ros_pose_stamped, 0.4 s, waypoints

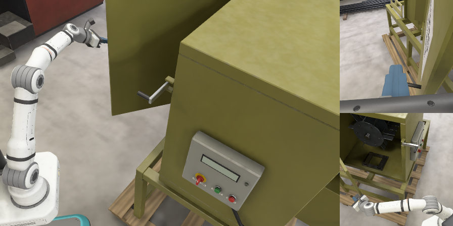R 462 629 1361, 77 39 -50, 45 -89 0, 0. Camera 413 -728 2291, 22 64 -73, 97 -21 11
pose: {position: {x: 0.4620, y: 0.6285, z: 1.3613}, orientation: {x: -0.841, y: -0.200, z: -0.489, w: 0.118}}
gripper: {position: 0.0000}

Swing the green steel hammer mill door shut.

pose: {position: {x: 0.4686, y: 0.6125, z: 1.3605}, orientation: {x: -0.842, y: -0.196, z: -0.489, w: 0.115}}
